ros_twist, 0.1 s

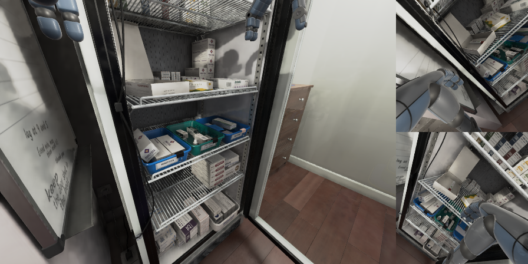R 424 -387 1150, 0 0 -100, 100 0 0, 83, tips 17 -11 104, 26 92 107, 7 92 107. L 413 -45 1112, 0 0 -100, -100 0 0, 83, tips 17 11 104, 26 -92 107, 7 -92 107. Camera 235 -56 1067, 74 -54 -40, -59 -81 0

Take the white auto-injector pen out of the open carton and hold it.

right_twist: {linear: {x: -0.004, y: -0.004, z: -0.085}, angular: {x: 0.00, y: 0.00, z: 0.00}}
right_gripper: {position: 0.083}
right_thumb: {thumb_x: 0.000, thumb_y: 0.000, thumb_z: 0.000}
right_index: {index_x: 0.000, index_y: 0.000, index_z: 0.000}
right_middle: {middle_x: 0.000, middle_y: 0.000, middle_z: 0.000}
left_twist: {linear: {x: 0.003, y: 0.004, z: -0.078}, angular: {x: 0.00, y: 0.00, z: 0.00}}
left_gripper: {position: 0.083}
left_thumb: {thumb_x: 0.000, thumb_y: 0.000, thumb_z: 0.000}
left_index: {index_x: 0.000, index_y: 0.000, index_z: 0.000}
left_middle: {middle_x: 0.000, middle_y: 0.000, middle_z: 0.000}
